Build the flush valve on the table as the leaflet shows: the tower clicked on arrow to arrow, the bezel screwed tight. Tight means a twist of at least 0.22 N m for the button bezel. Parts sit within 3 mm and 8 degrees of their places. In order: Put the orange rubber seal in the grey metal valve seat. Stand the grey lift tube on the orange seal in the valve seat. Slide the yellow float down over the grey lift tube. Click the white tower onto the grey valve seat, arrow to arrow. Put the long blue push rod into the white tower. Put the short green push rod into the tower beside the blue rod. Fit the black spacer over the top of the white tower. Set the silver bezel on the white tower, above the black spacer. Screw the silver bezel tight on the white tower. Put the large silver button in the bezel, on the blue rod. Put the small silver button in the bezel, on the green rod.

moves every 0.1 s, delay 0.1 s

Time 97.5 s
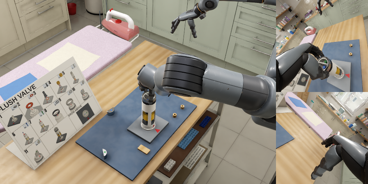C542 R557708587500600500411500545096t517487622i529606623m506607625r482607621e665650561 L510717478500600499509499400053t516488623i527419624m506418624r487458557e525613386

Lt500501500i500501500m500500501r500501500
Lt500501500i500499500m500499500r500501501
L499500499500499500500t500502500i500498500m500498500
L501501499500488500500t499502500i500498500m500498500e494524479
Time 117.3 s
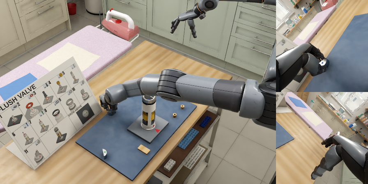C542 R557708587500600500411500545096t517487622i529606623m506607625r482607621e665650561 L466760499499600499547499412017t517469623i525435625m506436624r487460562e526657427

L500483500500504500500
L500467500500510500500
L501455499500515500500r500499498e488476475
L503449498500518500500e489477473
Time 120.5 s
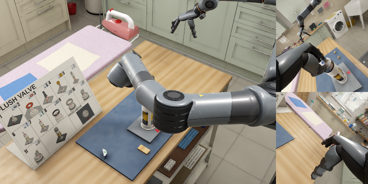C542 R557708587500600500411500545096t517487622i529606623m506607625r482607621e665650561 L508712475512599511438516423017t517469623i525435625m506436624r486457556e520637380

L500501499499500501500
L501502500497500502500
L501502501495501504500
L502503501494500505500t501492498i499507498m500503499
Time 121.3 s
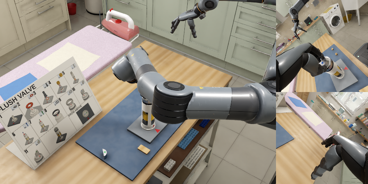C542 R557708587500600500411500546096t517487622i529606623m506607625r482607621e665650561 L508714476503600500437502422017t517469623i525435625m506436624r486457556e519632384

hold
hold
hold
Lt501493499i500505499m500502500
Lt500498500i500501500m500501500
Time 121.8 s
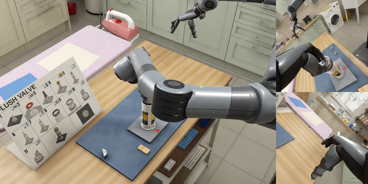C542 R557708587500600500411500545096t517487622i529606623m506607625r482607621e665650561 L508714476502600499437500422017t517469623i525435625m506436624r486457556e519632384

Lt500501500i500499500m500499500
Li500499500m500499500
Lt500502500i500498500m500498500
Lt500502500i500498500m500497500
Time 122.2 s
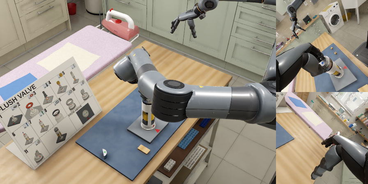C542 R557708587500600500411500545096t517487622i529606623m506607625r482607621e665650561 L508714476502600499437501422020t517471623i525434625m506435625r486457556e519632384

Lt500503500i500497500m500497500
Lt500503500m500497500r500501504
Lt500503500r500501505
Lr500501505
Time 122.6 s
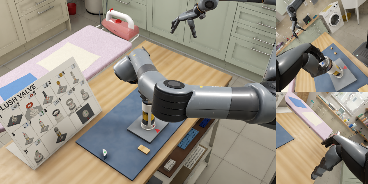C542 R557708587500600500411500545096t517487622i529606623m506607625r482607621e665650561 L508714476502600499437500422026t516474623i526431625m506432625r487458557e519632384

Lm500499500r500501505
Lr500501505
Lr500501504
hold
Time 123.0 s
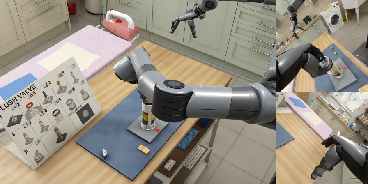C542 R557708587500600500411500545096t517487622i529606623m506607625r482607621e665650561 L508714476502600499437501422029t516476623i526430625m506430625r487459564e519632384

hold
L500488495500495500500i500501500m500501500
L499477488500490500500
L497479475500483500500
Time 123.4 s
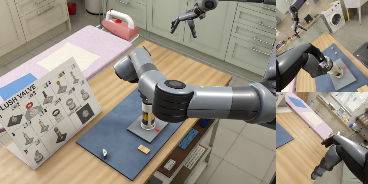C542 R557708588500600500411500546096t517487622i529606623m506607625r482607621e665650561 L508711475502600499441500419028t516476623i526431625m506430625r487460566e520631383

L495487463500476500500e519480458
L491493459500474500500e523482457
L488496462500474500500e523487462
L485498467499474500500
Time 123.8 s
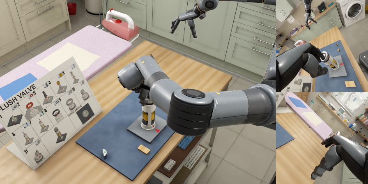C542 R557708587500600500411500545096t517487622i529606623m506607625r482607621e665650561 L505706460502600500473501404028t516476623i525431625m506431625r487460566e527623366

L482499470499474500500
L480500473499474500500
L477500476500473501500
L474500479500473501500
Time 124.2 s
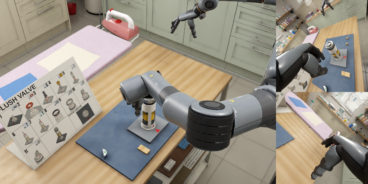C542 R557708587500600500411500545096t517487622i529606623m506607625r482607621e665650561 L496705447501600500512500401028t516476623i525431625m506431625r487460566e536620353

L472501483500474500500
L469505487499474500500
L467510490499473500500
L468516493500473501500
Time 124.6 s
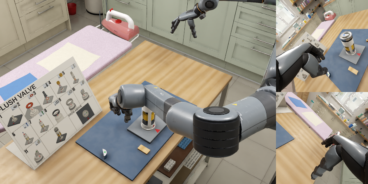C542 R557708587500600500411500545096t517487622i529606623m506607625r482607621e665650561 L484707440501600500550500413028t516476623i525431625m506431625r487460566e539620350

L470522496500473501500
L474526498500473501500
L478529499500473501500
L483531500500473500500
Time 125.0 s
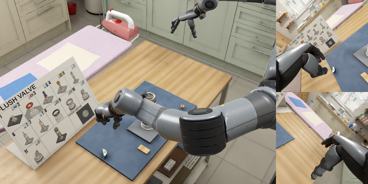C542 R557708587500600500411500546096t517487622i529606623m506607625r482607621e665650561 L472716439500600500580500440028t516476623i525431625m506431625r487460566e534626354

L486532501500473500500
L489533502499473501500
L492533501499474501500
L494533501500473500500
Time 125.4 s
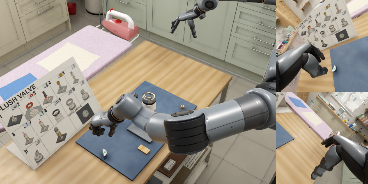C542 R557708587500600500411500546096t517487622i529606623m506607625r482607621e665650561 L466730439500600499597500476028t516476623i525431625m506431625r487460566e526635362

L495533500500473500500e487521526
L498533500500474500500
L499530501500477500500
L500519500499486500500
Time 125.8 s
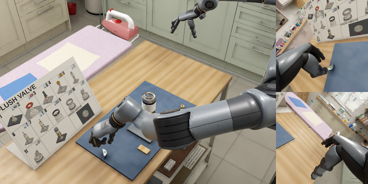C542 R557708587500600500411500546096t517487622i529606623m506607625r482607621e665650561 L464745439500600500599500515028t516476623i525431625m506431625r487460566e521645372

L500506500499495501500
L500499500500499501500
L501499499
L501501499
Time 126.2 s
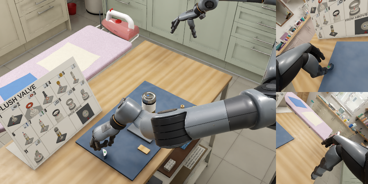C542 R557708587500600500411500546096t517487622i529606623m506607625r482607621e665650561 L464748440500600499597501524028t516476623i525431625m506431625r487460566e520649376

L500509500500501500500
L499517500
L500519500500501500500
L500516500500501500500e499507506
